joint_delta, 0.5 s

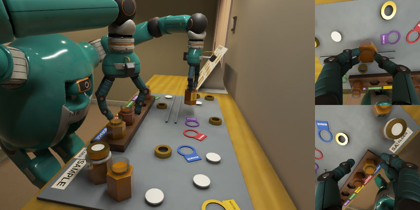R joints 124 81 -73 112 -69 97 18, 456 -223 144, -1 0 -100, -74 -67 0, 58, tips 0 -38 146, 12 37 147, -12 37 147. L joints 135 54 -94 76 -67 90 -43, 587 134 129, 0 0 -100, -3 -100 0, 29, tips 0 23 145, 12 -23 146, -12 -24 146. Torso joints 377. Base. Camera 664 -628 330, -26 90 -36, 96 29 2

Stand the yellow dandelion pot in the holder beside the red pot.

R484558472421476507355501t500499500i500501500m500501500 L505509578686497507131485t500478491i500517494m500518494 B500500500
